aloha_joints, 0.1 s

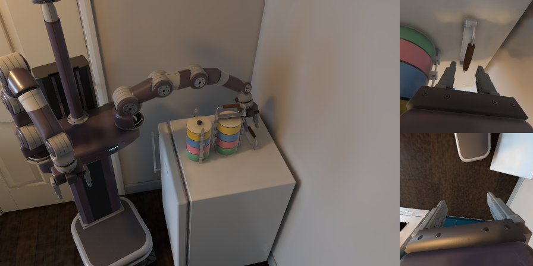R joints -11 -7 18 123 0 45 11, 322 -137 283, 0 0 -100, 0 100 0, 94. L joints 79 70 7 45 27 51 -112, 248 761 99, 37 10 -92, 25 95 20, 47. Torso joints 793. Base. Camera 1173 -200 1303, -59 41 -70, 54 84 4
[1.384, 1.220, 0.130, 0.784, 0.467, 0.886, -1.957, 0.50, -0.188, -0.114, 0.321, 2.142, 0.002, 0.793, 0.187, 1.00, 0.793, 0.000, 0.000, 0.000]

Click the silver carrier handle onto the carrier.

[1.380, 1.231, 0.129, 0.776, 0.467, 0.883, -1.954, 0.50, -0.188, -0.113, 0.321, 2.141, 0.001, 0.793, 0.187, 1.00, 0.793, 0.000, 0.000, 0.000]
